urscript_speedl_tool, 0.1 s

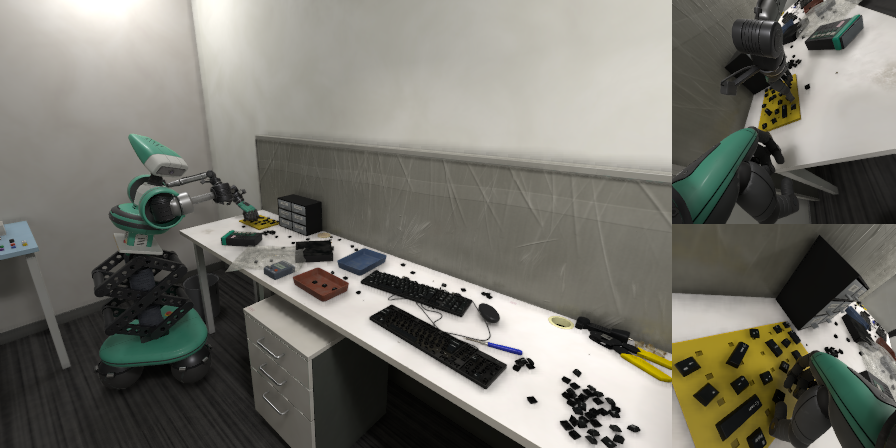R -535 688 2047, 0 100 0, 96 0 -30, 10, tips 18 29 107, 18 65 108, 6 43 74, -10 40 66, -21 39 59. L -734 623 2205, 0 100 -1, -92 1 40, 10, tips 18 -29 106, 18 -65 108, 6 -43 74, -10 -40 66, -22 -39 60. Base. Camera 702, 0 33 95, 100 1 0

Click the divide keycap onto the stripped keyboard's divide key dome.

speedl(in_tool([0.003, -0.003, 0.028, 0.00, 0.00, 0.00]), a=5) # right
rq_move(228) # right
set_thumb([0.000, 0.000, 0.000]) # right
set_index([0.000, 0.000, 0.000]) # right
set_middle([0.000, 0.000, 0.000]) # right
set_ring([0.000, 0.000, 0.000]) # right
set_little([0.000, 0.000, 0.000]) # right
speedl(in_tool([0.000, 0.000, 0.000, 0.00, 0.00, 0.00]), a=5) # left
rq_move(228) # left
set_thumb([0.000, 0.000, 0.000]) # left
set_index([0.000, 0.000, 0.000]) # left
set_middle([0.000, 0.000, 0.000]) # left
set_ring([0.000, 0.000, 0.000]) # left
set_little([0.000, 0.000, 0.000]) # left
set_base([0.000, 0.000, 0.00])
